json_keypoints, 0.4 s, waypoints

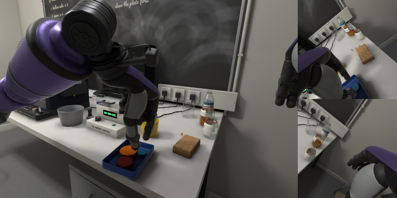R 806 -434 943, 0 0 -100, 100 0 0, 168, tips 26 -18 216, 37 182 218, 7 183 219, -22 184 213, -49 181 180. L 636 -56 811, 0 0 -100, -100 -4 0, 18, tips 26 -51 217, 27 -114 219, 11 -76 125, -17 -73 110, -37 -69 102. Camera 270 -289 1045, 84 48 -24, 51 -86 4
{"right": {"points": [806.7, -434.3, 1062.7, 712.4, -434.3, 942.9, 900.4, -434.4, 942.5], "thumb": [26.2, -18.5, 216.2], "index": [36.9, 182.3, 218.3], "middle": [6.9, 183.1, 219.3], "ring": [-21.9, 183.8, 212.8], "little": [-49.1, 180.7, 180.0]}, "left": {"points": [635.1, -56.0, 930.9, 616.8, -57.0, 810.8, 654.4, -55.5, 811.0], "thumb": [26.1, -50.9, 217.5], "index": [26.9, -113.7, 219.3], "middle": [11.3, -75.7, 125.1], "ring": [-17.3, -72.5, 109.9], "little": [-37.4, -69.0, 101.5]}}

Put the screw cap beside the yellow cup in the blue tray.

{"right": {"points": [806.7, -433.7, 1063.1, 712.6, -433.8, 943.3, 900.6, -433.9, 943.0]}, "left": {"points": [637.0, -4.8, 987.8, 618.9, 0.5, 867.8, 655.0, -10.7, 867.8], "thumb": [26.3, -51.3, 217.5], "index": [25.9, -113.8, 219.3], "middle": [11.3, -75.7, 129.0], "ring": [-17.3, -71.6, 114.5], "little": [-37.0, -68.6, 103.8]}}
